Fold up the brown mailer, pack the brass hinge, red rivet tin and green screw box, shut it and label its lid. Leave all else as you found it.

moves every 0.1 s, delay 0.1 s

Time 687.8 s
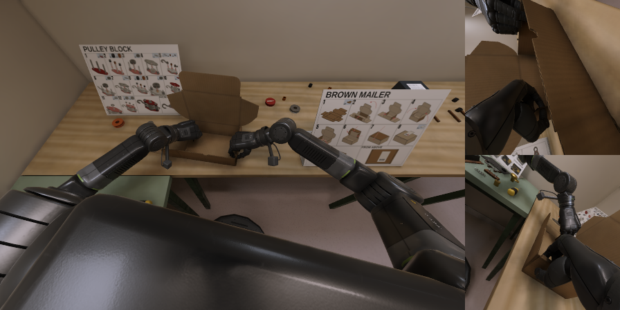C560 R504636332479598504403478513002t516533623i517554623m506547561r490543556l478541551e598598281 L457638362485574566402498480000t518463607i519450608m506455563r490457556l479458551e388601272 E514559

Ri501495498
hold
L501500502
hold
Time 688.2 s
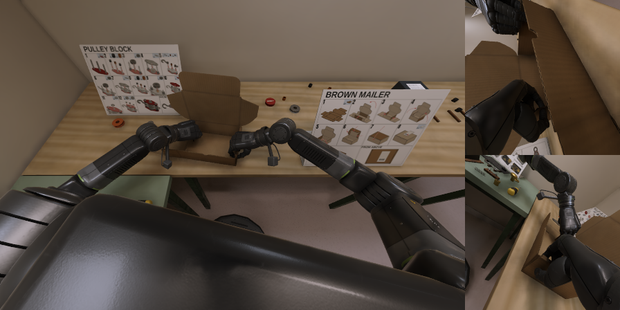C560 R504636333479598505403478513002t516533623i517553623m506547561r490543556l478541551e598598281 L457638362485574566402498480000t518463607i519450608m506455563r490457556l479458551e388601272 E514559

R502522499
hold
R502519499
R502514499
R502510499
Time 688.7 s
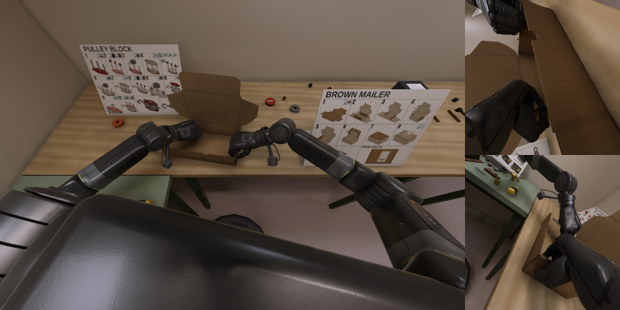C560 R504636332479598505403479513002t516533623i517553623m506547561r490543556l478541551e598598281 L457638362485574566402498480000t518463607i519450608m506455563r490457556l479458551e388601272 E514559

R502505499
R504503501 L502500502
R507502505499499501500t501512497 L504500504500498501500
R511503510500497501500i501493497 L507500505500497500500
